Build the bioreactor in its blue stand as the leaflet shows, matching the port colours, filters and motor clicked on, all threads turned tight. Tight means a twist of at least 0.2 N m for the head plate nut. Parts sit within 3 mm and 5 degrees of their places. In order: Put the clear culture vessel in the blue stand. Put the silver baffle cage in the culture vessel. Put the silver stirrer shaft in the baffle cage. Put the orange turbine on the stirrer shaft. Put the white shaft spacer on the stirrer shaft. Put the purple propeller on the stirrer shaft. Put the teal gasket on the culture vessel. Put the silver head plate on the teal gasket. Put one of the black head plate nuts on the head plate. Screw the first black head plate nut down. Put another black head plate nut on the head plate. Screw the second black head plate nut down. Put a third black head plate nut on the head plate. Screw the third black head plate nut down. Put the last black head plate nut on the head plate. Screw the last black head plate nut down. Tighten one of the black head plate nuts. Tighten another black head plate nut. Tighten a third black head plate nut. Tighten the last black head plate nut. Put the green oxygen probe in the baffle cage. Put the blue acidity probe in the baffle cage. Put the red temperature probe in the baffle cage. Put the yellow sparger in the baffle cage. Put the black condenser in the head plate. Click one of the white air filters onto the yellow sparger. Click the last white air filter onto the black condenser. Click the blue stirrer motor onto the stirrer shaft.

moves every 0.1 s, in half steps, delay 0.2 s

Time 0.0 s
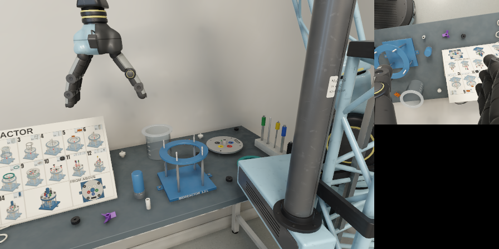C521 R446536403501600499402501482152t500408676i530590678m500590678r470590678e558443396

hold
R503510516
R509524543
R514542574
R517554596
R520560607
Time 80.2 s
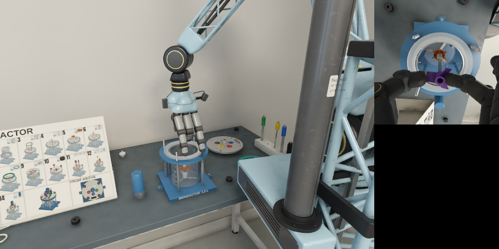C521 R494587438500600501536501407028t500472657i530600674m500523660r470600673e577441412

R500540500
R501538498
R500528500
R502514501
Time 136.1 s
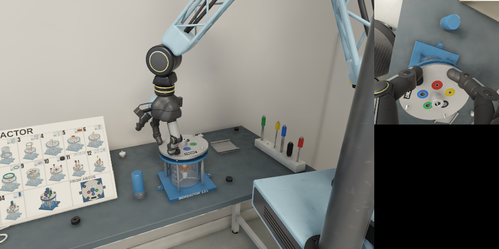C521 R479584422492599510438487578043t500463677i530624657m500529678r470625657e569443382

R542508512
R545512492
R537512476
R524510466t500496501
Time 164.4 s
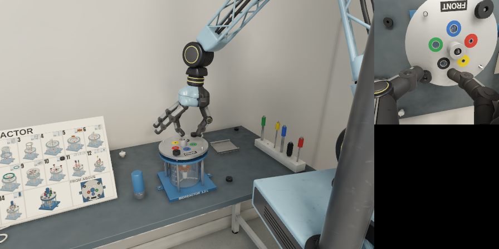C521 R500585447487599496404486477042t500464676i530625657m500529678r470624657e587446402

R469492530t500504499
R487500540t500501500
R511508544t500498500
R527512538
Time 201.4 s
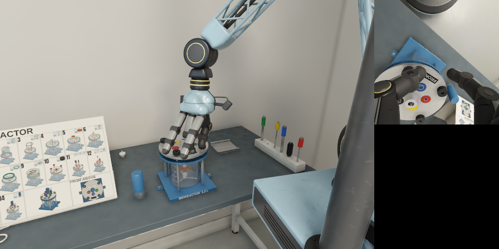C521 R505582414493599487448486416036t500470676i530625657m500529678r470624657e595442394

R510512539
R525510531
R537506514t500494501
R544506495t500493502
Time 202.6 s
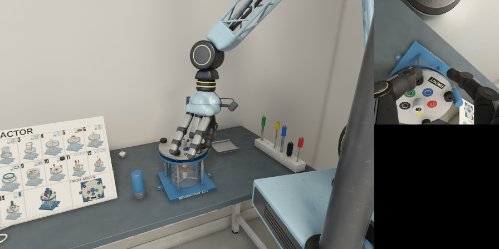C521 R510584415493599487448486416043t500462677i530625657m500529678r470624657e597441392

R475510538t500502499
R494512544
R510512539t500499500
R525510531t500496501
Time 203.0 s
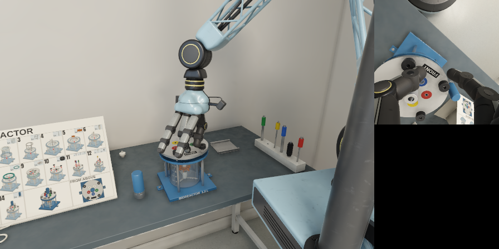C521 R502583418494599487448485416035t500470676i530625657m500529678r470624657e594444400

R537506514t500494502
R544504495t500493502
R544504474t500492502
R534506461t500495502
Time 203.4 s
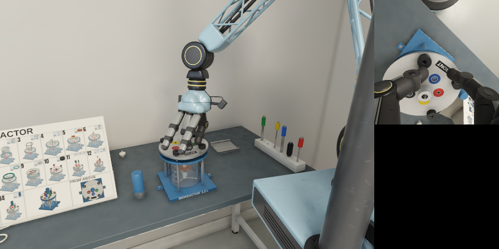C521 R505585425493599487449485415032t500473674i530625657m500529678r470624657e596445402

R515502454
R493496456t500502500
R474490462t500505499
R459486476t500508499
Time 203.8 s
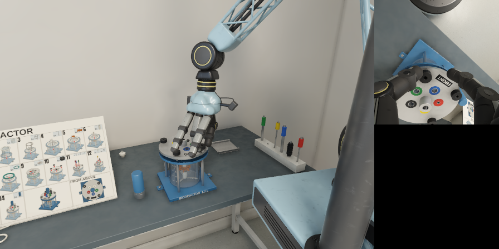C521 R512585419493599488448486416044t500462677i530625657m500529678r470624657e598442394

R454492500t500508499
R453500521t500507499
R476510536t500503499
R494512544t500500499
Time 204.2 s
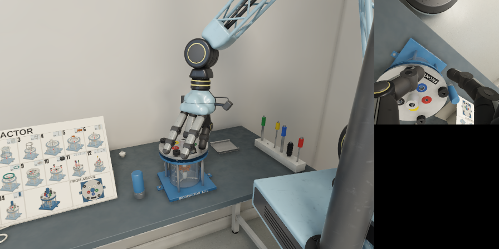C521 R505583414493599487447486416038t500467676i530625657m500529678r470624657e595442394

R510512541t500499500
R524510531t500495501
R538506512
R544504493t500494502
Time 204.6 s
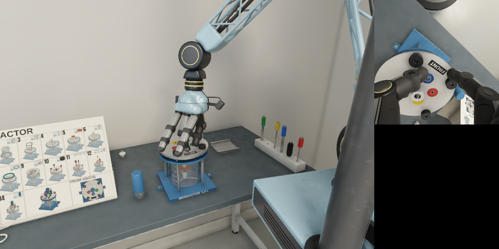C521 R502585422493599487448485416032t500473674i530625657m500529678r470624657e594445403

R544502476t500494502
R534504461t500496502
R515502454t500500501
R494496454t500503500
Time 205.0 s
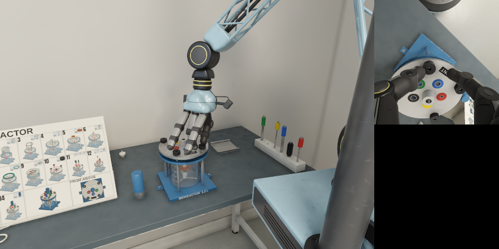C521 R509585423493599487449486415039t500466676i530625657m500529678r470624657e598443399

R474490462t500506499
R459486476t500507499
R454492500t500507499
R456500519t500506499
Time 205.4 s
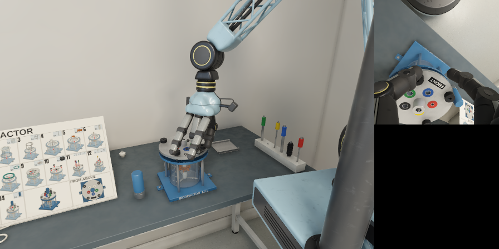C521 R510584415493599487448486416042t500463677i530625657m500529678r470624657e597441392

R476510534t500502499
R494512544
R510512541t500499500
R525508531t500495501
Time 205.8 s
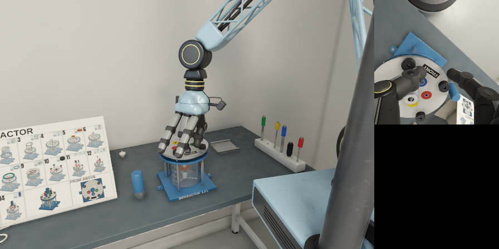C521 R502584418494599487448485416035t500470676i530625657m500529678r470624657e594444400

R538506512
R544504495t500493502
R542504476t500493502
R534506461
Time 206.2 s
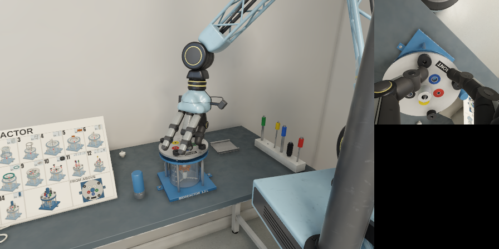C521 R505585424493599487449485415033t500473674i530625657m500529678r470624657e596445403

R515504454t500499501
R494496454t500502500
R474490462t500505500
R459486476t500507499
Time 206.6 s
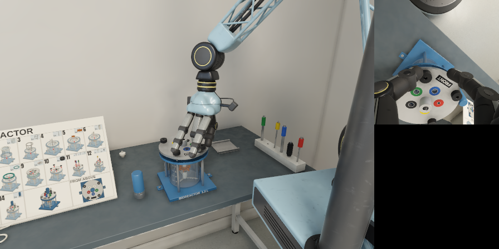C521 R512585419493599488448486416043t500462677i530625657m500529678r470624657e598442394

R454492500t500508499
R455500521t500506499
R476510536t500502499
R495512542
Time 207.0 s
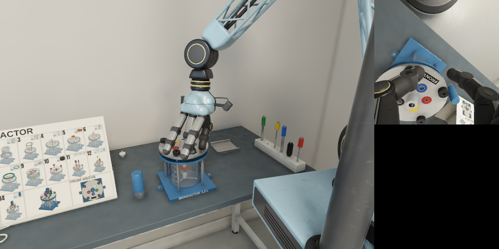C521 R505583414493599487448486416038t500467676i530625657m500529678r470624657e595442394

R512512540t500499500
R525508531
R535504514t500494502
R542504499t500492502
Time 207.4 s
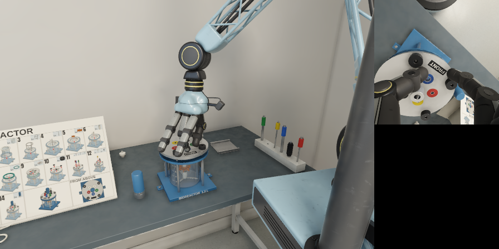C521 R502585422493599487448485416032t500474674i530625657m500529678r470624657e594445403

R538504500t500492502
R527506507t500494502
R511504510
Rt500500501
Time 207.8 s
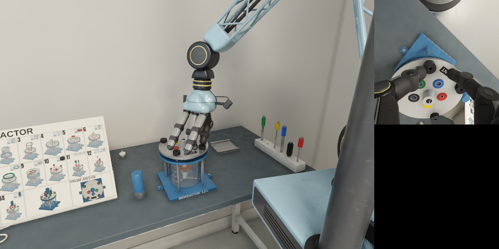C521 R509585424493599487449486415037t500468676i530625657m500529678r470624657e598444400

Rt500502499
Rt500503499
R501500498
R495500490
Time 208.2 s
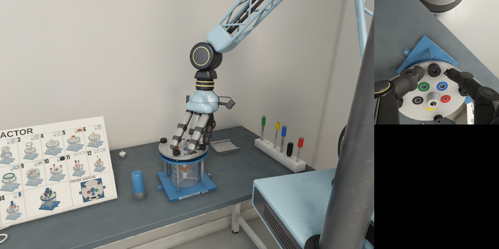C521 R511586426493599487448485416039t500467676i530625657m500529678r470624657e598444401

R492500480
R503500472
R516498465
R510498457t500505499
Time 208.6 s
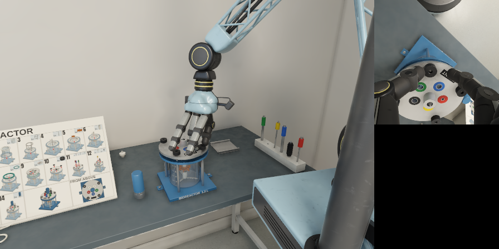C521 R510585424493599487448485416040t500465676i530625657m500529678r470624657e598444400

R493496456t500506499
R473492466t500507499
R459488478t500507499
R456492500
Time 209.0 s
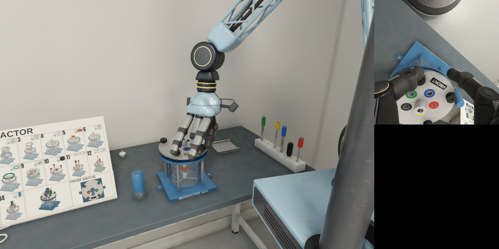C521 R511585416493599487448486416039t500466676i530625657m500529678r470624657e598441393

R462500519t500501500
R477506537t500499500
R492510544t500498500
R510508541
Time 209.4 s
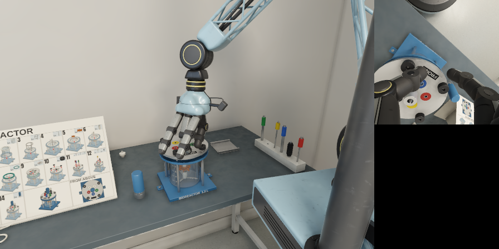C521 R503584417493599487448485416034t500471675i530625657m500529678r470624657e594443397

R524504531t500497501
R535500514t500496501
R544502495t500495502
R542504476t500494502
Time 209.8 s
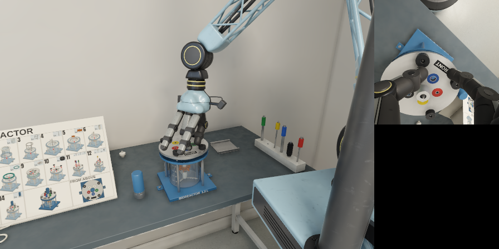C521 R504585424493599487449485416033t500473675i530625657m500529678r470624657e595445403

R533506464t500494502
R514508458t500494502
R498508455t500494502
R476498465
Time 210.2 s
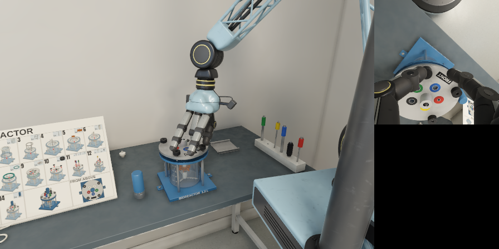C521 R511584420493599488448486415036t500469675i530625657m500529678r470624657e598442395

R462492475t500501500
R454494500t500502500
R453498522t500504500
R473508537t500504499
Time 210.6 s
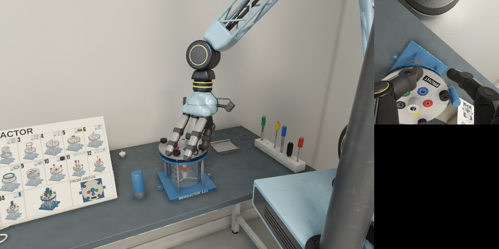C521 R507583414494599487447486416041t500464677i530625657m500529678r470624657e596441393

R495510542
R512508542
R525506533
R535502514
